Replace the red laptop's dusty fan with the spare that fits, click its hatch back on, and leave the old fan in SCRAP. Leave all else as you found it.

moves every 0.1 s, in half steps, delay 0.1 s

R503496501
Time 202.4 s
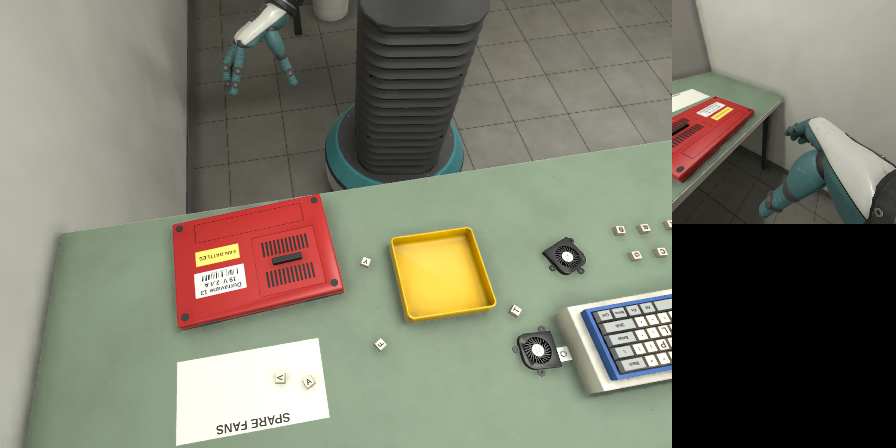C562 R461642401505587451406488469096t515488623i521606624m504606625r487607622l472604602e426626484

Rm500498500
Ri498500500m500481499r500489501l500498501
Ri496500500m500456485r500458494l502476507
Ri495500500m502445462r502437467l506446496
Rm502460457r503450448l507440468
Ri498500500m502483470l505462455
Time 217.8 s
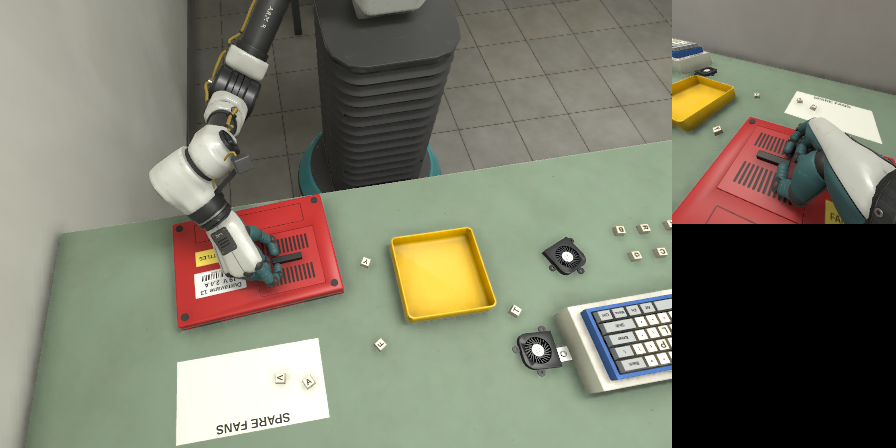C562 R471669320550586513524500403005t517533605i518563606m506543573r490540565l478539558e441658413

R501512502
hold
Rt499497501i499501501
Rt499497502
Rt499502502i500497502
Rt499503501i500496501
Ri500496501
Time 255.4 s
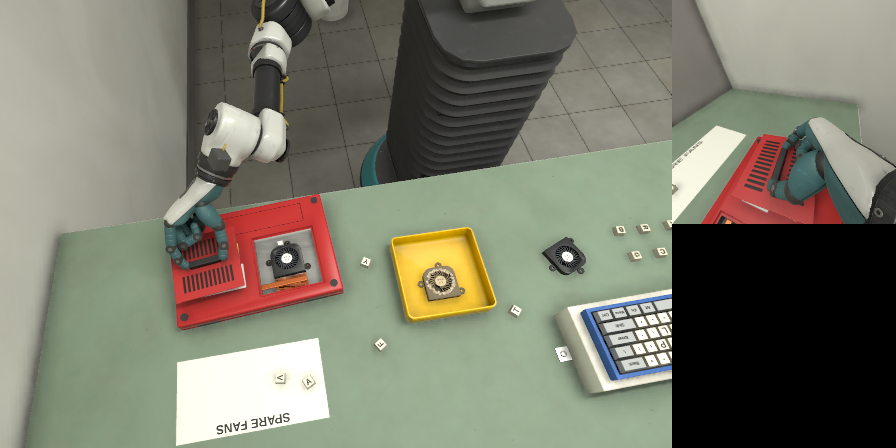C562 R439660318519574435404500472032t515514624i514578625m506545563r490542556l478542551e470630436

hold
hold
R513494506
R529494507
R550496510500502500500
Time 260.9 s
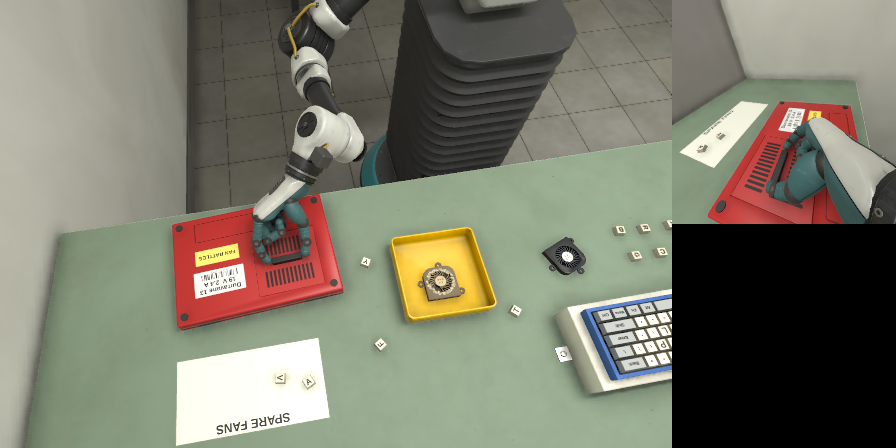C562 R473665323516572432403498475036t516512625i514580625m506545563r490543556l478542551e480648441

R501430502t499487500i500514500m500499505r500497503l500500503
R503416501t499476498i501521500m500498507r500498506l500499504
R504408502i501519499m500499507r500499504l501498506
R504416502i502513498m500500506r500500503
R503436501i501506499r500500502l500500502
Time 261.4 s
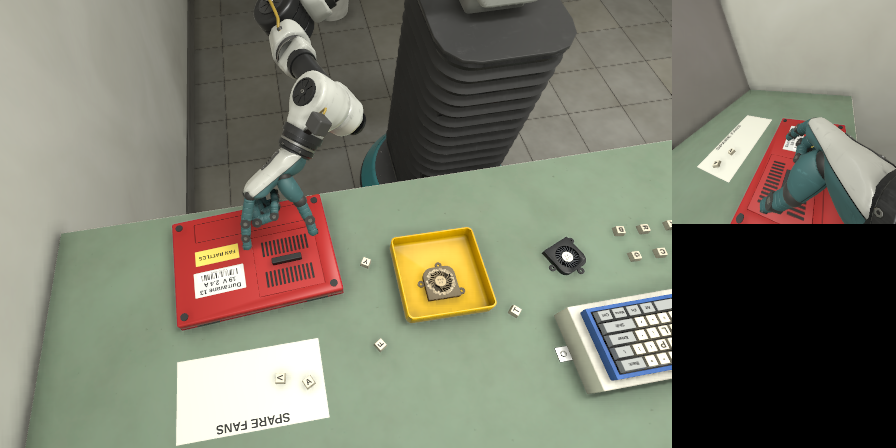C562 R473645323516572432403497475068t515490623i514601625m506543571r490540561l478540556e470633439

R503464501t500499500m500500503r500500502l500500502
Rr500500502
Rr500500502
Rr500500502
Rr500500502l501499501
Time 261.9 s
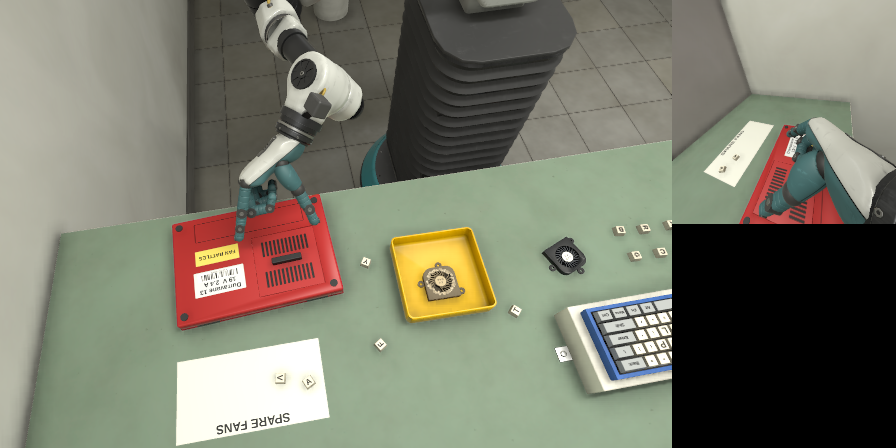C562 R474640323516572432403498475072t515488623i515606624m506543574r490540564l478540559e466621438

hold
hold
hold
hold
hold
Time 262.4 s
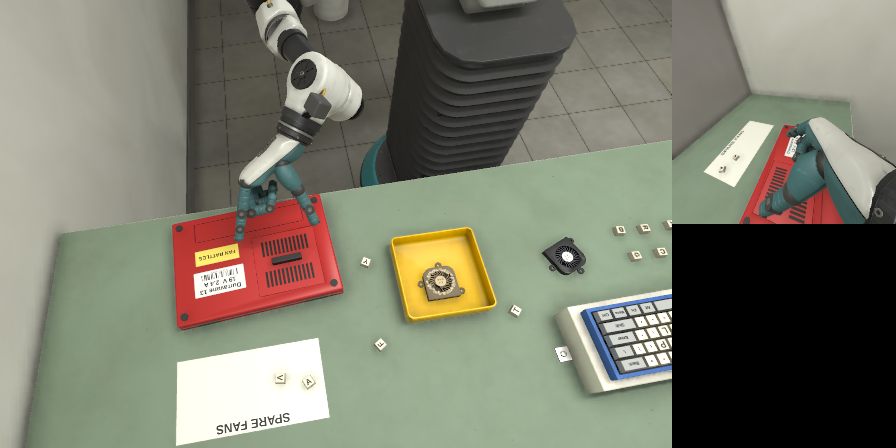C562 R474640323516572432403498475072t515488623i515606624m506543574r490540566l479539560e466621438

hold
hold
hold
hold
hold
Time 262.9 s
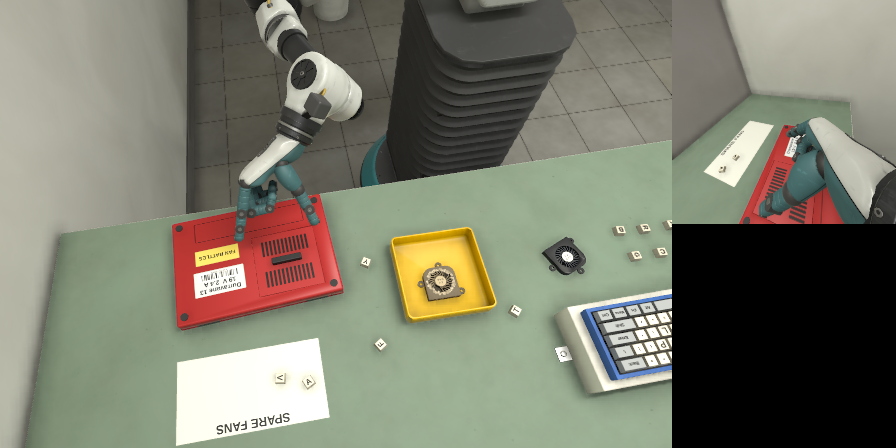C562 R474640323516572432403498475072t515488623i515606624m506543574r490540566l479539560e466621438

done
